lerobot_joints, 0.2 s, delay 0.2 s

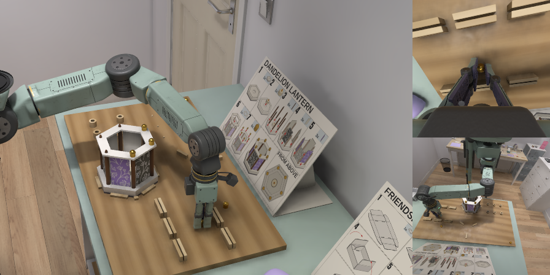R joints 12 102 94 84 78 87 -68, 563 -469 41, 0 1 -100, 46 89 0, 14. Torso joints 607. Base. Camera -122 -1272 1054, 53 62 -58, 78 -62 5
{"j1.pos": 12.1, "j2.pos": 101.8, "j3.pos": 94.2, "j4.pos": 84.0, "j5.pos": 77.6, "j6.pos": 87.4, "j7.pos": -68.1, "grip.pos": 12, "t1.pos": 607.4, "forward.pos": 0.0, "left.pos": 0.0, "turn_left.pos": 0.0}

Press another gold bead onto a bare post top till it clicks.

{"j1.pos": 10.1, "j2.pos": 106.9, "j3.pos": 89.6, "j4.pos": 85.2, "j5.pos": 73.0, "j6.pos": 92.0, "j7.pos": -68.3, "grip.pos": 11, "t1.pos": 607.4, "forward.pos": 0.0, "left.pos": 0.0, "turn_left.pos": 0.0}
